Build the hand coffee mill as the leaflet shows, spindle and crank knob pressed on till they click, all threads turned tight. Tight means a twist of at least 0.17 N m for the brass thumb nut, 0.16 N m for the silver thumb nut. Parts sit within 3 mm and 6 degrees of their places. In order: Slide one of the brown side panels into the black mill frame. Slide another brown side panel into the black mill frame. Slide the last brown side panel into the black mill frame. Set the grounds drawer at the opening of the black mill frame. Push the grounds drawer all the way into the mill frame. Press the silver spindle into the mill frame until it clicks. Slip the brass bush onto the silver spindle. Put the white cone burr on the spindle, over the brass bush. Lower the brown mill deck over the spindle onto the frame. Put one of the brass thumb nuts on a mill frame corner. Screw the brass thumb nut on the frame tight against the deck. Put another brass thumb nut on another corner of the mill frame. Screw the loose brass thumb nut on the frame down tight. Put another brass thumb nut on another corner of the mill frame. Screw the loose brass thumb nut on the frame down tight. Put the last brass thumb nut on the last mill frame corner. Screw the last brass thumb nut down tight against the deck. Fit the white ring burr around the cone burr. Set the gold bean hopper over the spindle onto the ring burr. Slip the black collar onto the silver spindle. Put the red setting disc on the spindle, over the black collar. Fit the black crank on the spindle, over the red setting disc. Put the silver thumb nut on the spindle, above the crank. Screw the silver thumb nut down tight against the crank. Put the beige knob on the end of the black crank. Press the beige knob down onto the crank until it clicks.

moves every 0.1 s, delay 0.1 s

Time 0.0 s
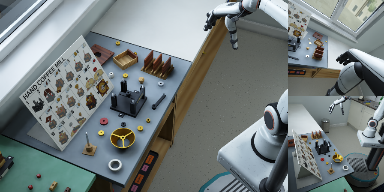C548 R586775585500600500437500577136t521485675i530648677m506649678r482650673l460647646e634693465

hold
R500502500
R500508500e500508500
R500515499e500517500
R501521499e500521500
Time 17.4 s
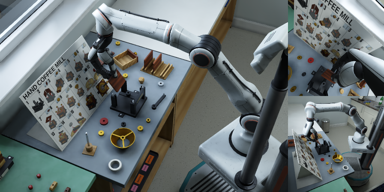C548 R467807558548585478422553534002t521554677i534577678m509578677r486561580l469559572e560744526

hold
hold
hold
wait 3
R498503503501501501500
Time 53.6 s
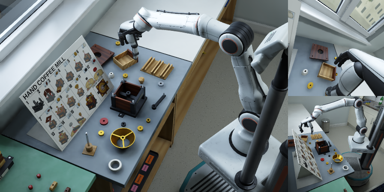C548 R485817616501600500448500586096t521507676i534625678m509625678r486557594l470555585e584730529

R499508525500489502500
R500510515501494502500
R500508506501497501500
R501505501
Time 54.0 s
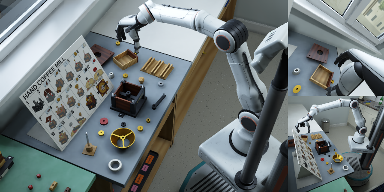C548 R484821626501600500436500577096t521507676i534625678m509625678r486557594l470555585e582733535

hold
R501501499
hold
hold
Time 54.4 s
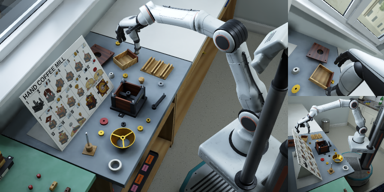C548 R484822626500600500436500577096t521507676i534625678m509625678r486557594l470555585e582733535

hold
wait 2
R501504499
R501511498
R500521497
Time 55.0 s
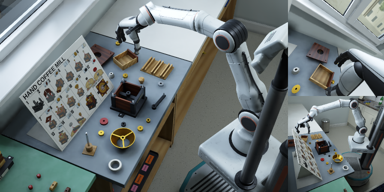C548 R484824625500600500436500577096t521507676i534625678m509625678r486557594l470555585e582733535

R500526497500499501500
R501526498
R502520500
R501514500
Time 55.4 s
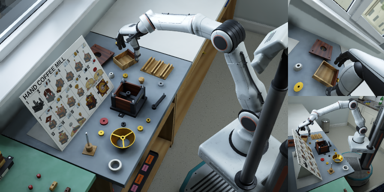C548 R484835625500600500435500576096t521507676i534625678m509625678r486557594l470555585e580735537

R501509499
R501504499
R501500500500500500500
hold
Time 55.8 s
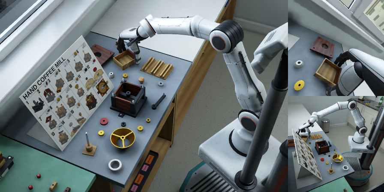C548 R484838625500600500435500576096t521507676i534625678m509625678r486557594l470555585e580735537

Rt500506500i500495500m500495500
hold
Rt500506500i500495500m500495500
Rt500505500i500495500m500495500
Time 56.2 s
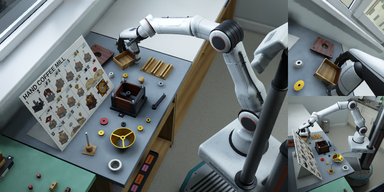C548 R484838625500600500435500576086t521513676i534620678m509620678r486557594l470555585e580735537

Rt500504500i500495500m500495500
Rt500504500i500495500m500495500
Rt500504500i500495500m500494500
Rt500501500i500499500m500499499
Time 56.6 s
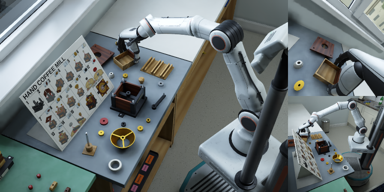C548 R484838625500600500435500576077t522516677i534614678m509614679r486557594l470555585e580735537

Rt500508500i500498500m500497499r500500498l500500499
Rt501515499i499494499m500494498r500500496l500500496
Rt501520498i499491499m500491498r500500496l501501496
Rr500500496l501501496
Rt501520498i499490499m500490498r500500496l501501496
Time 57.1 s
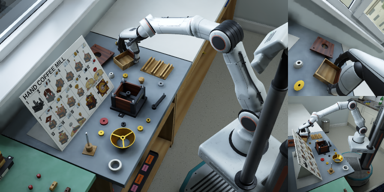C548 R484838625500600500435500576075t522518677i534614678m509614678r486557590l470556581e580735537

Rr500501496
Rr500501496l500501497
Rr500501496l500501497
hold
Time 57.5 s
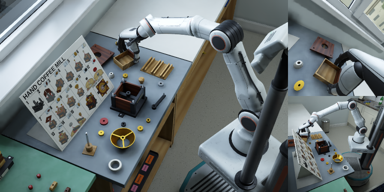C548 R484838625500600500435500576075t522518677i533614678m509614678r486557585l470557576e580735537

R501496499m500490499r499501497l500501497
R501489499
R504483495500503500500r499502498l500501498
R510479488500508500500
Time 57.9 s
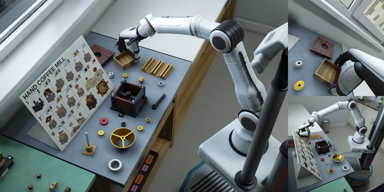C548 R484836624499600500436500576075t522518677i533614678m509614678r486558581l469559573e581734536

R515474481500513500500
R519467475500516500500r500502499
R520465472500518499500
R521464470499518499500
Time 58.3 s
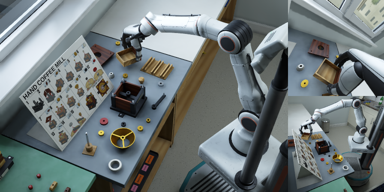C548 R491824615499600501453499588075t522518677i533614678m509614678r486560580l469559572e589727525

R522466468499518499500
R522469466499519499500
R522476462499519498500
R522481457499518498500
